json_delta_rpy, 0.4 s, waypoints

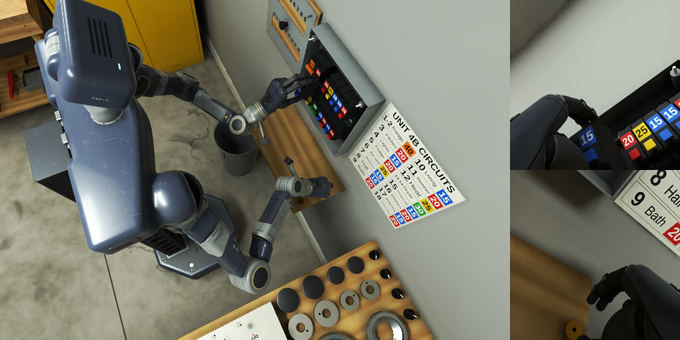R 555 -236 925, 17 -3 -98, 96 -20 18, 39, tips 15 20 124, 23 73 126, 6 73 126, -10 40 66, -22 39 59. L 563 9 1258, 100 -3 -2, -2 0 -100, 68, tips 15 -4 125, 25 -86 125, 8 -87 125, -10 -43 56, -22 -42 51. Base. Camera 141 -443 1989, 20 34 -92, 90 -44 3

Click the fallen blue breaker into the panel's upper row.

{"right": {"position": {"x": 0.0, "y": 0.1, "z": 0.0}, "thumb": {"thumb_x": 0.3, "thumb_y": 0.1, "thumb_z": 0.0}, "index": {"index_x": 0.0, "index_y": 0.2, "index_z": 0.0}, "middle": {"middle_x": 0.0, "middle_y": 0.2, "middle_z": 0.1}, "ring": {"ring_x": -0.1, "ring_y": -0.2, "ring_z": -0.1}, "little": {"little_x": 0.4, "little_y": -0.4, "little_z": 0.0}}, "left": {"position": {"x": 14.3, "y": -0.4, "z": 4.5}, "rotation": {"roll": -0.1, "pitch": -0.9, "yaw": 0.3}, "grip": 0.56, "thumb": {"thumb_x": 8.2, "thumb_y": -67.1, "thumb_z": -26.0}, "index": {"index_x": -3.9, "index_y": 35.3, "index_z": -7.2}, "middle": {"middle_x": -2.3, "middle_y": 33.5, "middle_z": -10.1}, "ring": {"ring_x": 0.3, "ring_y": 0.6, "ring_z": 0.2}, "little": {"little_x": 0.7, "little_y": 0.9, "little_z": 0.4}}, "base": {"forward": -0.1, "left": 0.0, "turn_left": 0.0}}
